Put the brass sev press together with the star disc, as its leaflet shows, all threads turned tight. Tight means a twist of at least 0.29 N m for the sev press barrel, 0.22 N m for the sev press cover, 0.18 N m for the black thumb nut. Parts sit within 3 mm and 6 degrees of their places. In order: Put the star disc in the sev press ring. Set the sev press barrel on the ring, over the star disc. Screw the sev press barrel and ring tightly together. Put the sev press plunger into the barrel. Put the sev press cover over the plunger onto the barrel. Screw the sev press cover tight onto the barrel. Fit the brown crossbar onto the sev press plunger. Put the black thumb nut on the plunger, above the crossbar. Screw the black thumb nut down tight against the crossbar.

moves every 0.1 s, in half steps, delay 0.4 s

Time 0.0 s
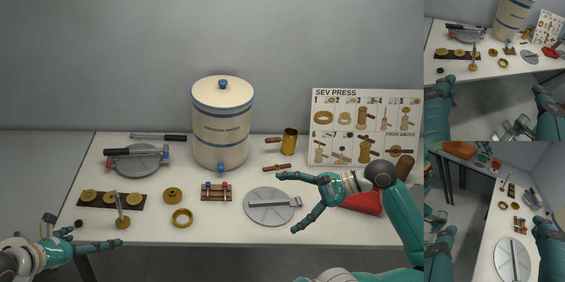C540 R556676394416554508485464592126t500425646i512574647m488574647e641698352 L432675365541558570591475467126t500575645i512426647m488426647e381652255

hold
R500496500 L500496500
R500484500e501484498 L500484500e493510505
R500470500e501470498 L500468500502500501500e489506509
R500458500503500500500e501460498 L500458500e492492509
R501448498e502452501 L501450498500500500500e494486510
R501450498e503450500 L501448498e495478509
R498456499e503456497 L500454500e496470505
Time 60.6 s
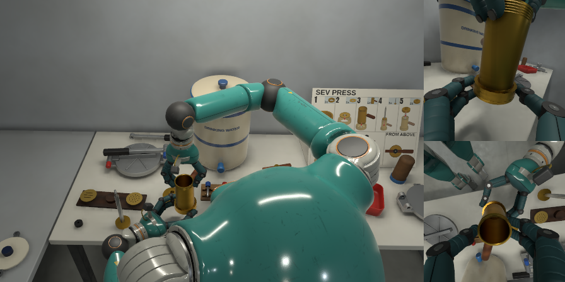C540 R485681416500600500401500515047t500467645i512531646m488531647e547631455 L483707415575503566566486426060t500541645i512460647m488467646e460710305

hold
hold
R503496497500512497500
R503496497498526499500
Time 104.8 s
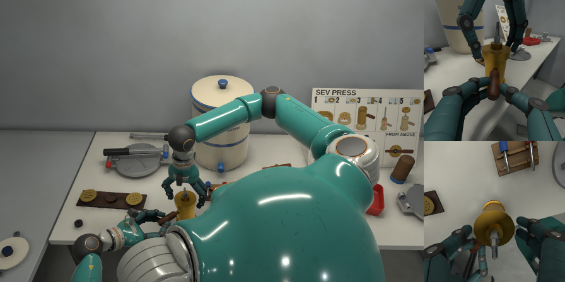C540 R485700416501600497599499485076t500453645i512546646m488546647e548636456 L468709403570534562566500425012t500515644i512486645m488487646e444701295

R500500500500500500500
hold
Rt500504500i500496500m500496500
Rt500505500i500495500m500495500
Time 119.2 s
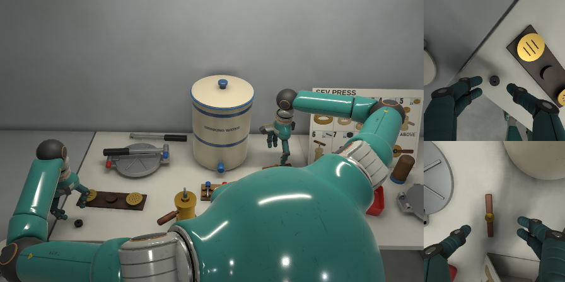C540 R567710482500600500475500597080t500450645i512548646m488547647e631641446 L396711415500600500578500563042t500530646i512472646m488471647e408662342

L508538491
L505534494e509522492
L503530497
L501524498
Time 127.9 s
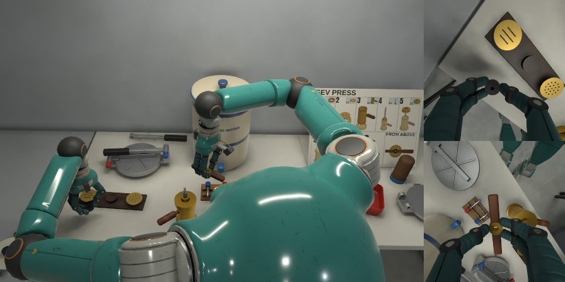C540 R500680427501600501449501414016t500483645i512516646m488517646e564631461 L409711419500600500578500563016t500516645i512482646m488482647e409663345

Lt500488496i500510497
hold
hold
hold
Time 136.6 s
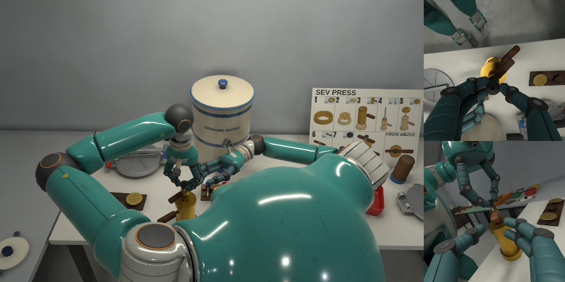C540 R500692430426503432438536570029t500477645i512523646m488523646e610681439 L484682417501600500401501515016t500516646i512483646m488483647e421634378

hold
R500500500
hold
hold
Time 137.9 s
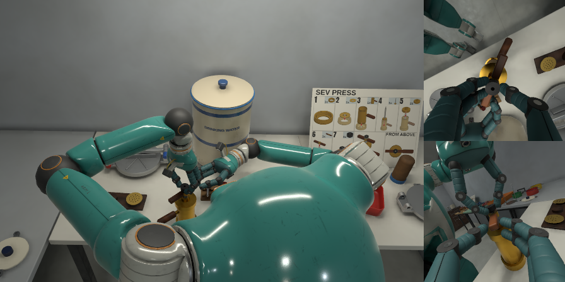C540 R496693426427503432437536569019t500481645i512517646m488518646e607683439 L484685417502600500418501557016t500516646i512483646m488483647e420636377

Rt500498501i500501501m500500501 L503502500502612501500
L504504498500610500500
Rt500498501 L504502498500612500500
Rm500501500 L504502498502612501500
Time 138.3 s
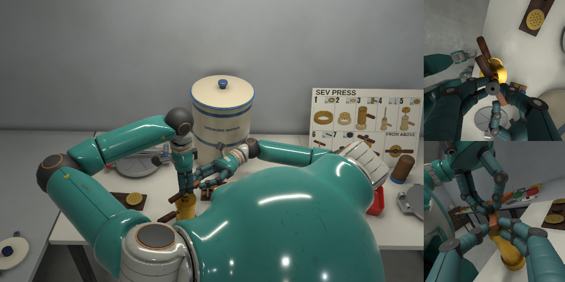C540 R496692426427503432437536569015t500484645i512516646m488516646e607683439 L485685417502600500486500599016t500516646i512483646m488483647e421635378

L503504497502612501500
L503504497500610500500
L501502496500610500500
L501502496500612500500
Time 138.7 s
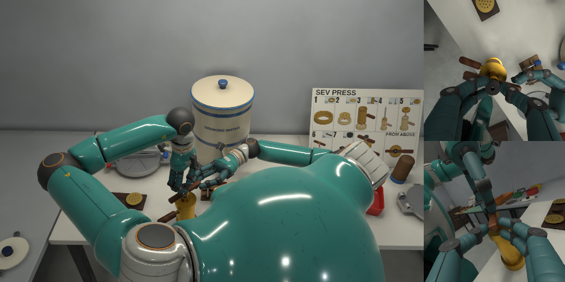C540 R496693426427503432437536569016t500482646i512516647m488516647e607683439 L485685417502600499564499577016t500516646i512483646m488483647e421635378

L501504496500612500500
L500504497500612500500
L498502496502610501500
L498502496500610500500
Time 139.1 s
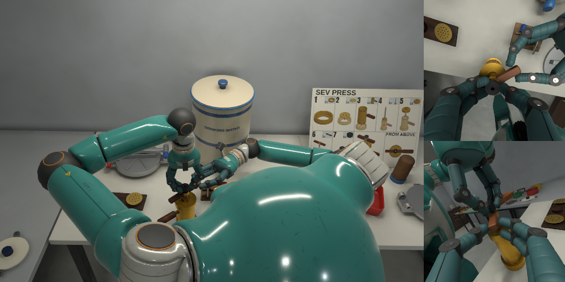C540 R496693426427503432437536569017t500482646i512516647m488517647e607683439 L486685417501600499600499506016t500516646i512483646m488483647e421634378

L498504496500610500500
L497504497500612500500
L497502497500612500500
L497502497500612500500
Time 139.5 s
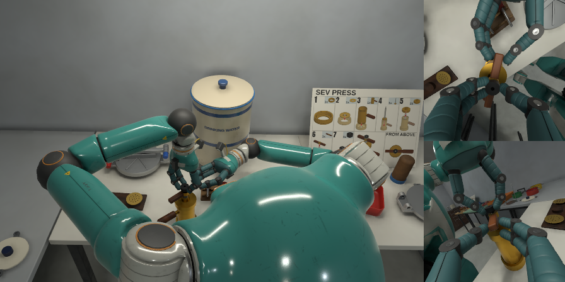C540 R496693426427503432437536569017t500482646i512516647m488517647e607683439 L485685416501600500571499430016t500516645i512483646m488483647e421633378

L497504500500610500500
L497504500500610500500
L497504500502604501500
L498504499500566500500
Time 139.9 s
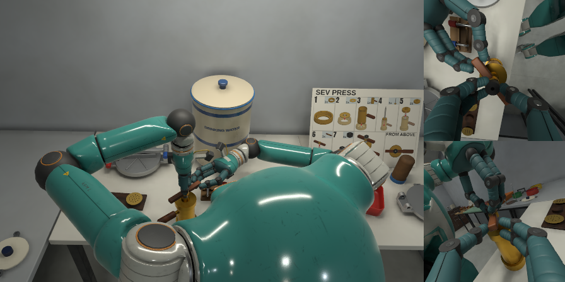C540 R496693426427503432437536569017t500482646i512516647m488517647e607683439 L485685416501600500496500400016t500516645i512483646m488483647e421633378

L498502499499524502500
hold
hold
L500502500500496500500t500492497i500505498m500507498
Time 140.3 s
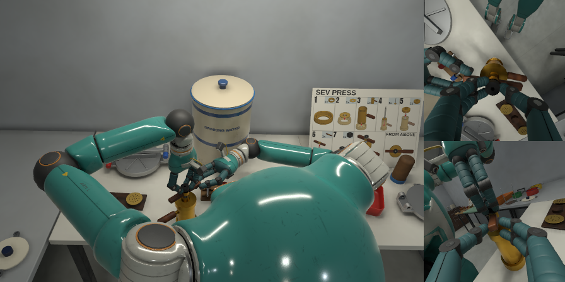C540 R496692426427503432437536569017t500482646i512516647m488517647e607683439 L484685416501600501428502430016t500516645i512483646m488483647e420633377

L500502500500492500500t500499500i500501500m500501500
L498502499500488500500t500502500i500499500m500499500
L500500497498482499500t500503500i500497500m500498500
L501500498498466499500t500503500i500496500m500497500
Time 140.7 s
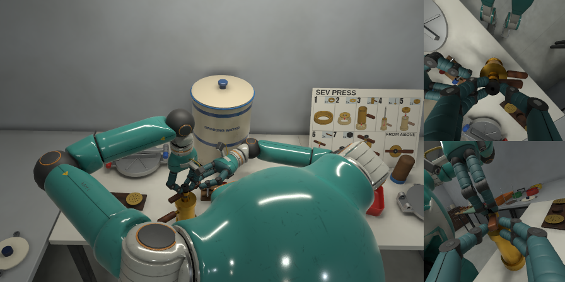C540 R496692426427503432437536569017t500482646i512516647m488517647e607683439 L484685416501600500426501433016t500516645i512483646m488483647e420633377

L500498500500448500500t500508499i500492500m500494499
L501496498500424500500t500507500i500494501m500494500
L503496500500402500500t500505500i500498501m500497500
L504500501498392499500
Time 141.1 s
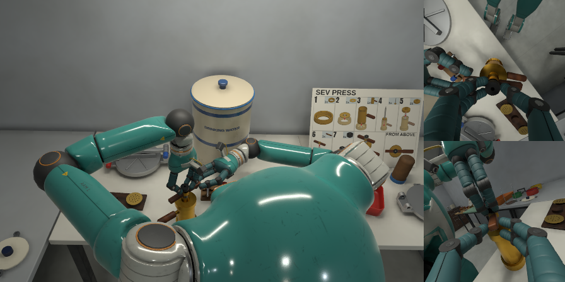C540 R496693426427503432437536569017t500482646i512516647m488517647e607683439 L484685416501600500435501424021t500519646i512481646m488480647e420633377

L503500503498390499500i500501500
L502500501500390500500
L502500501500390500500
L502500501498390499500
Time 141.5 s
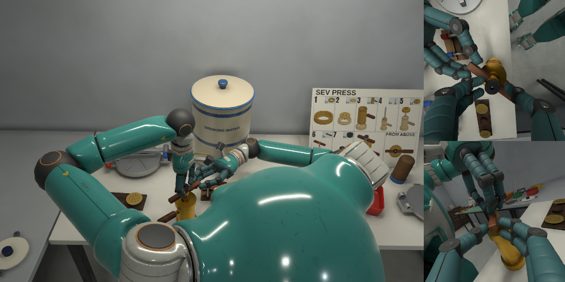C540 R496692426427503432437536569017t500482646i512516647m488517647e607683439 L485684416501600500491500400033t500526646i512475647m488475647e420633377

L502500501498390499500e502496501
L503500503500390500500
L500500503500388500500
L500502503500390500500
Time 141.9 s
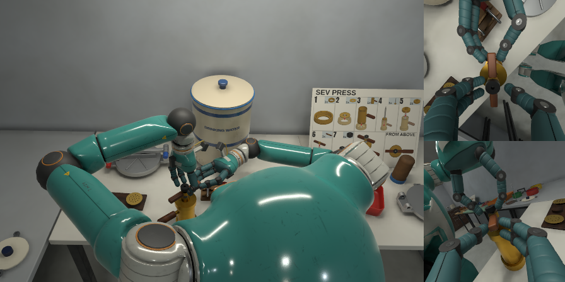C540 R496692426427503432437536569017t500482646i512516647m488517647e607683439 L485684416501600500568499427033t500526646i512476647m488475647e421633378

L497500503498390499500
L497500503498390499500
L497500503500390500500
L499500502500390500500
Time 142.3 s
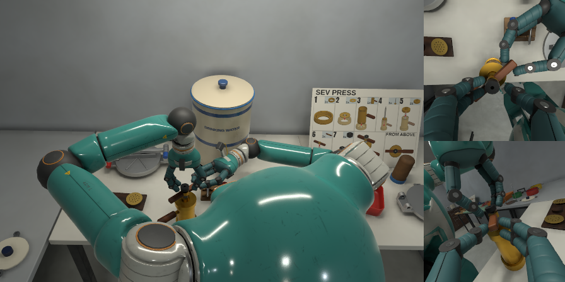C540 R496692426427503432437536569017t500482646i512516647m488517647e607683439 L486684417501600500600499501033t500526646i512476647m488475647e421633378

L497500500498390499500
L497502500498390499500
L497502500500390500500e498494499
L498500499500392500500
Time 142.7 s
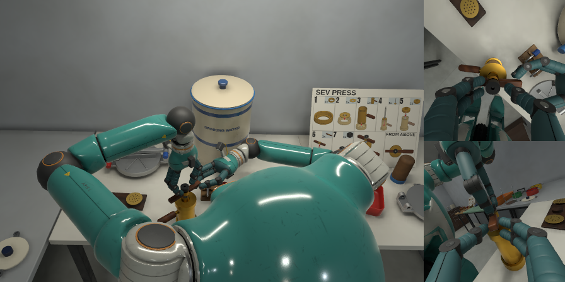C540 R496692426427503432437536569017t500482646i512516647m488517647e607683439 L485684417502600500566499575033t500526646i512476647m488475647e421634378

L498498499498390499500
L497502497498388499500
L497502497500390500500
L498502499500390500500
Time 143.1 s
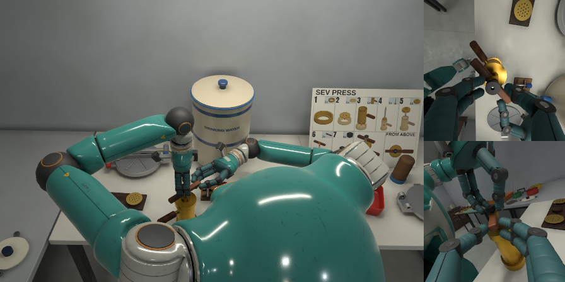C540 R496692426427503432437536569017t500482646i512516647m488517647e607683439 L484684417502600500489500599033t500526646i512476647m488475647e421634378

L498502499498390499500
L500502497498390499500
L500502497498398499500
L501502498500436500500
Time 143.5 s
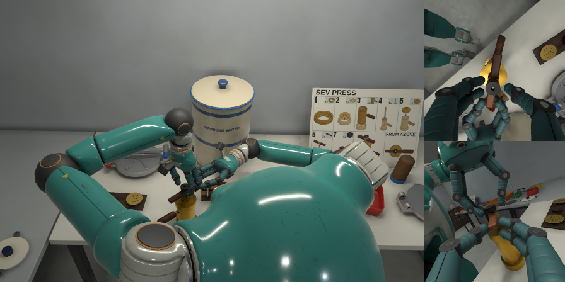C540 R496692426427503432437536569017t500482646i512516647m488517647e607683439 L484685417502600501419501559033t500526646i512476647m488475647e420634377

hold
L500500500500496500500
hold
hold
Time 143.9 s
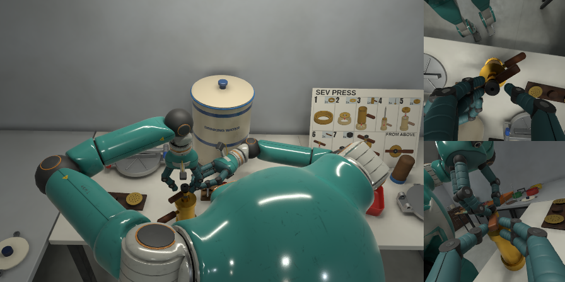C540 R496692426427503432437536569017t500482646i512516647m488517647e607683439 L484685416502600500401502486033t500526646i512476647m488475647e420635377

L503500503t500495500i500504500m500505500
L507500504i500505500
Lt500495500i500505500m500506500
Lt500495500i500505500m500506500
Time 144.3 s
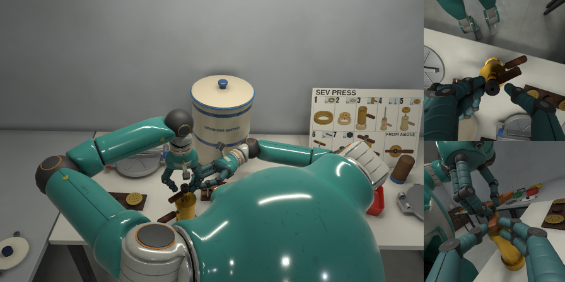C540 R496692426427503432437536569017t500482646i512516647m488517647e607683439 L484685416501600500402501481033t500526646i512476647m488475647e420636377

Lt500499500i500505500m500506500
L500500500498500499500i500505500m500506500
Li500505500m500506500
Lt500498500i500501500m500501500
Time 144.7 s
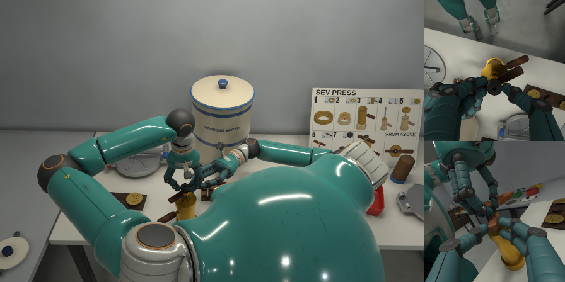C540 R496692426427503432437536569017t500482646i512516647m488517647e607683439 L485685417501600500402501482024t500521646i512481647m488480647e421636378

Lt500492497i500503498m500504498
L500500500500504500500t500486495i500507497m500508496
L500500500500516500500t500483493i500511495m500512495
L500500500502532501500
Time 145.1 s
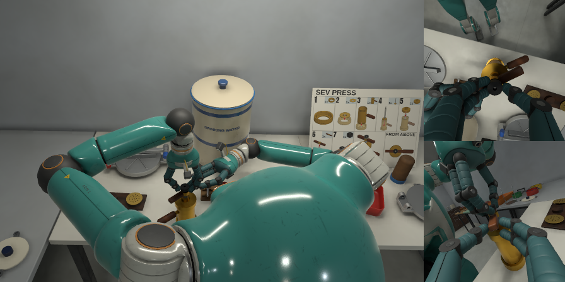C540 R496692426427503432437536569017t500482646i512516647m488517647e607683439 L485685417502600500402502482019t500522646i512485647m488486647e421636378

L500500500502554501500t500485494i500511496
L500500500500574500500
L500500500500592500500
L500500500502602501500
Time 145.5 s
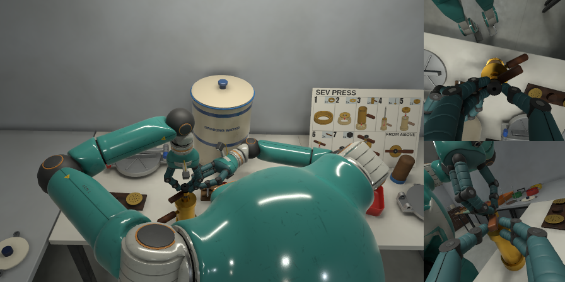C540 R496693426427503432437536569017t500482646i512516647m488517647e607683439 L485685417502600500401502490016t500519645i512485646m488486647e421636378

L500500500502608501500
L500500500500608503500
L500500500499608502500
L500500500500608500500
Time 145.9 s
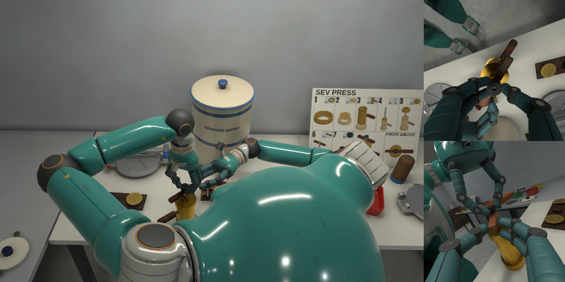C540 R496692426427503432437536569017t500482646i512516647m488517647e607683439 L485685417502600500412502548016t500519645i512485646m488486647e421635378

L500500500501608498500
L500500500502608501500
L500500500502608501500
L500500500500606500500
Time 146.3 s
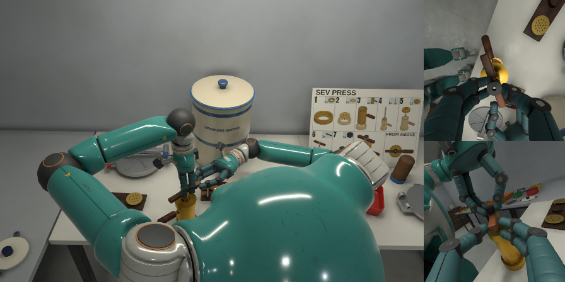C540 R496692426427503432437536569017t500482646i512516647m488517647e607683439 L485685417501600499475501597016t500519645i512485646m488486647e421635378

L500500500500606500500
L500500500502608501500
L500500500502608501500
L500500500500608500500
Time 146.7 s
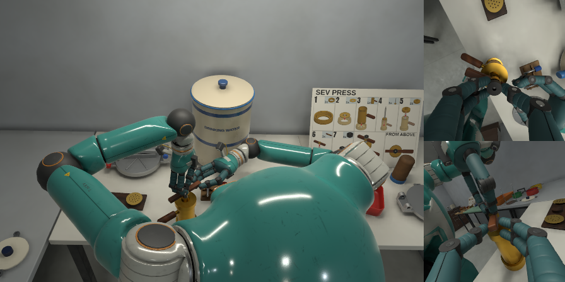C540 R496692426427503432437536569017t500482646i512516647m488517647e607683439 L485685417501600500553500585016t500519645i512485646m488486646e421634378

L500500500500608500500
Rt500500499 L500500500500608500500
L500500500500608500500
L500500500501608498500
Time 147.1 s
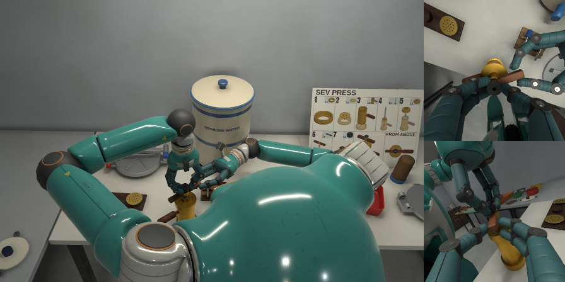C540 R496692426427503432437536569017t500482646i512516647m488517647e607683439 L485685417501600500598499519016t500519645i512485646m488486646e421634378

Rt500501500 L500500500501606498500
L500500500500608500500
L500500500502608501500
L500500500502608501500
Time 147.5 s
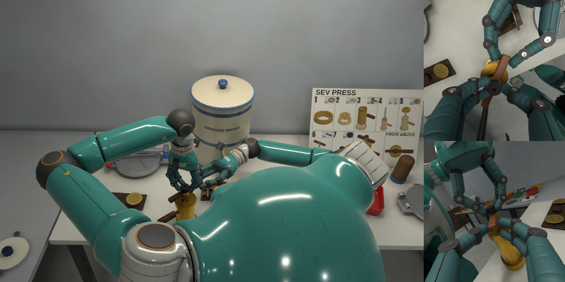C540 R496692426427503432437536569017t500482645i512516647m488517647e607683439 L485685417501600500581499442016t500519645i512485646m488486646e421633378

L500500500500608500500
L500500500500608500500
L500500500500608500500
L500500500502600501500
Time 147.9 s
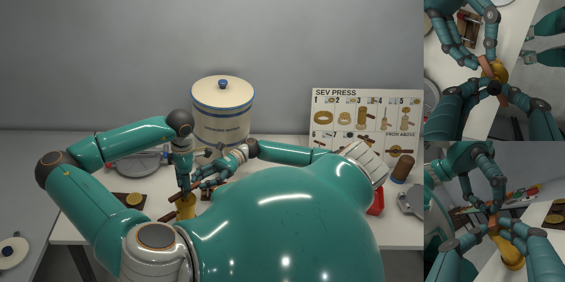C540 R496692426427503432437536569017t500482645i512516647m488517647e607683439 L485685417502600500513500401016t500519645i512485646m488486646e421633378

L500500500502562501500
L500500500500522500500
hold
hold
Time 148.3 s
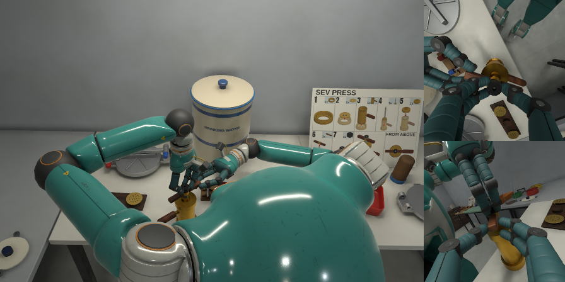C540 R496692426427503432437536569017t500482645i512516647m488517647e607683439 L485686417502600500438501422016t500519645i512485646m488486646e420633377

L500500500500496500500t500489496i500508497m500509496
L500498500499492502500t500496499i500503499m500503499
L500496500499488502500t500501500i500499500m500499500
L500496500500480500500t500502500i500498500m500498500
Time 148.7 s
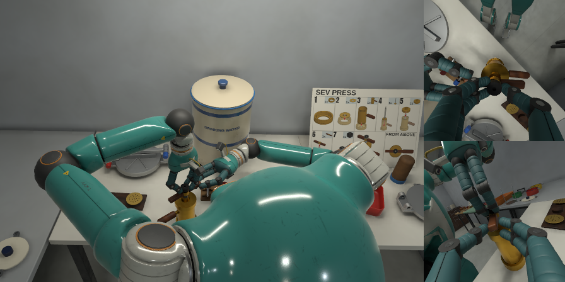C540 R496692426427503432437536569017t500482645i512516647m488517647e607683439 L485686417502600500424501435016t500519645i512485646m488486647e420633377

L500494500501466498500t500503500i500497500m500497500
L500494500500448500500t500504500i500496500m500496500
L500496500500422500500t500506500i500493500m500492500
L500498500500402500500t500503500
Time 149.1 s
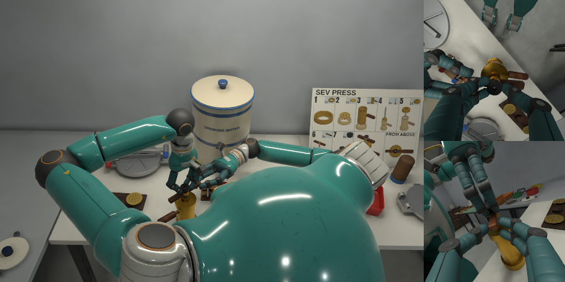C540 R496693426427503432437536569017t500483645i512516647m488517647e607683439 L485685417501600499430500429019t500521646i512484646m488484647e421632378

L500500500498392499500
L500500500498390499500i500498500
L500500500500388500500e500494500
L500500500500390500500
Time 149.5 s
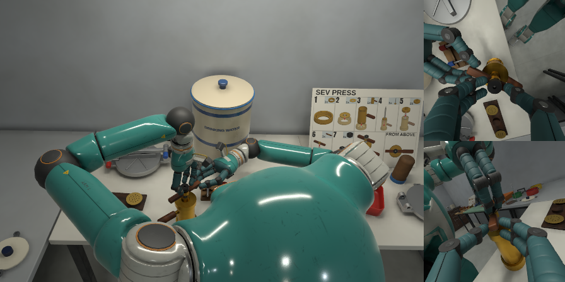C540 R496692426427503432437536569017t500483645i512516647m488517647e607683439 L485684417501600500470501404030t500526646i512479646m488479647e421632378

L500500500500390500500
L500502500498388499500
L500500500500388500500
L500500500500390500500
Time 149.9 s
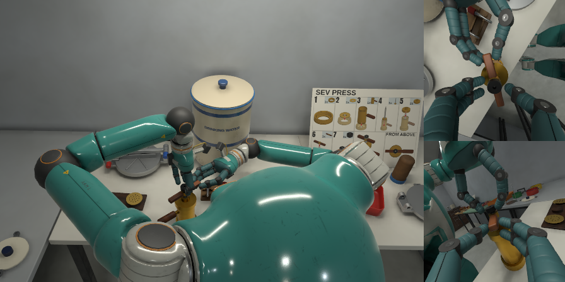C540 R496692426427503432437536569017t500483645i512516647m488517647e607683439 L485684417501600500551499414033t500526646i512476646m488475647e421632378

L503500500500390500500
L500500500498390499500
L500500500500390500500
L500500500500388500500e500494500
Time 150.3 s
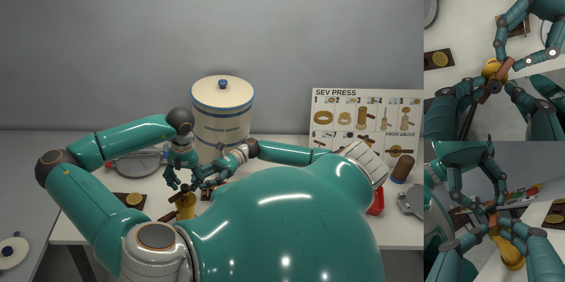C540 R496693426427503432437536569017t500483645i512516647m488517647e607683439 L485684417501600500598499481033t500526646i512476646m488475647e421632378

L500500500500388500500
L500498500500390500500
L500500500498390499500
L500500500498390499500
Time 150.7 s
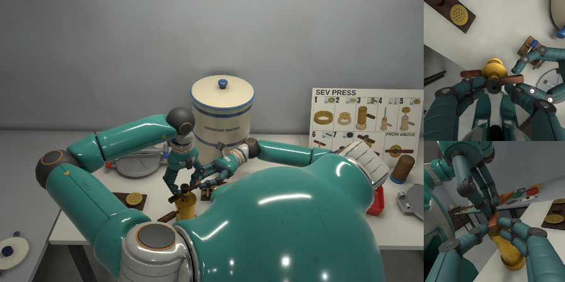C540 R496693426427503432437536569017t500483645i512516647m488517647e607683439 L485684417501600500580499559033t500526646i512476646m488475647e421633378

L500500500500390500500
L500500500500388500500
L500502500500388500500
L500502500500390500500e499496502
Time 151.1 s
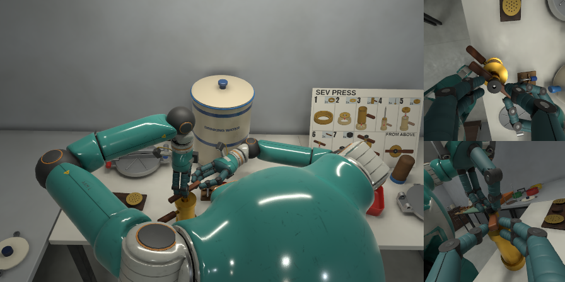C540 R496693426427503432437536569017t500483645i512516647m488517647e607683439 L485684417501600499509501600033t500526646i512476646m488475647e421632378

L500502500498390499500
L500502500498390499500
L500502500500388500500
L500502500500396500500
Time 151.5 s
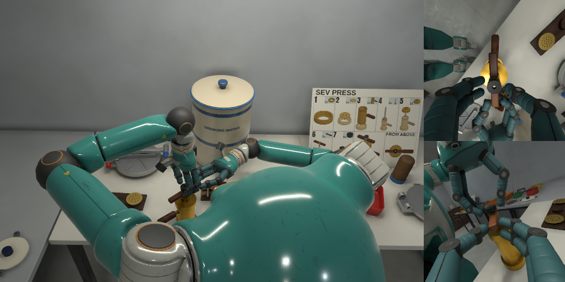C540 R496693426427503432437536569017t500483645i512516647m488517647e607683439 L485684417501600500432501573033t500526646i512476646m488475647e421633378

L500502500500436500500
L500500500500478500500
hold
hold
